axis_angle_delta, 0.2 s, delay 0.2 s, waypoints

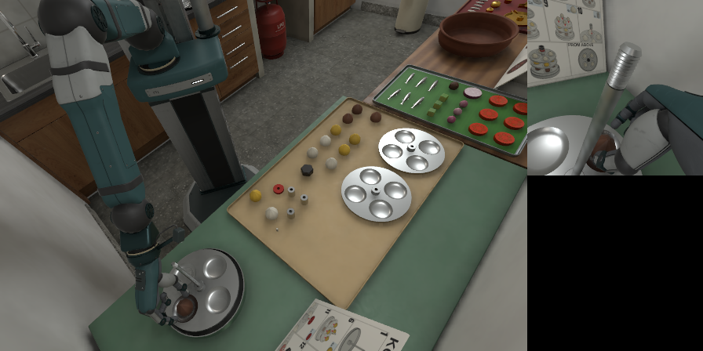R 738 -44 76, 18 29 -94, 86 -51 0, 24, tips 16 20 124, 15 74 126, 6 43 74. Camera 931 201 705, -61 3 -79, 23 96 -14

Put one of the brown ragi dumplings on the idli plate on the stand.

position: 0.0 0.0 0.1; rotation: 0.22 0.95 0.20 0.1; gripper: 2.4; thumb: 0.0 -0.1 0.0; index: 0.0 0.0 0.0; middle: 0.0 0.0 0.0
